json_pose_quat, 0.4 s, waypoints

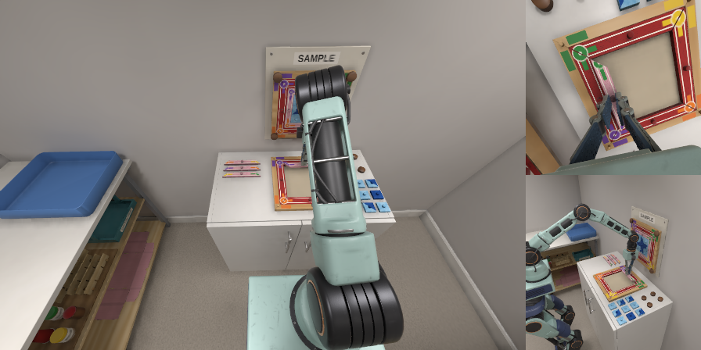R 613 -72 863, -11 0 -99, -99 6 11, 12. Base. Camera -4 133 1509, 63 -1 -77, -2 -100 0
{"arm": {"position": [0.613, -0.072, 0.863], "rotation": [0.041, 0.683, -0.728, -0.036], "gripper": 0.012}, "base": [0.000, 0.000, 0.000]}

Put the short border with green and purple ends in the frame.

{"arm": {"position": [0.611, -0.073, 0.854], "rotation": [0.028, 0.675, -0.736, -0.043], "gripper": 0.000}}
